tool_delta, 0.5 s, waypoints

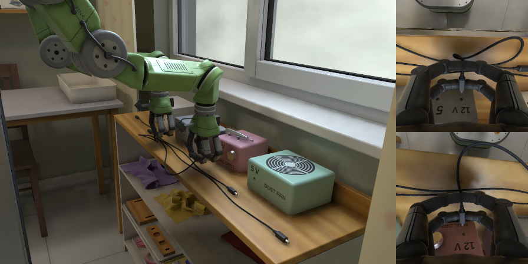R 17 407 909, -3 100 4, -58 -5 81, 0, tips 18 -6 129, 18 4 130, -18 11 130, -18 -12 130. L -125 406 1121, 2 100 2, -48 0 88, 0, tips 18 6 130, 18 -4 129, -18 -11 130, -18 12 130. Base. Camera 436, 0 33 94, 100 -1 0

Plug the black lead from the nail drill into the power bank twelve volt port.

R483500498506499494500t500513490i500478483m500477483r500523483 L500500500500500499500t500486489i500522482m500523484r500477485 B500500500
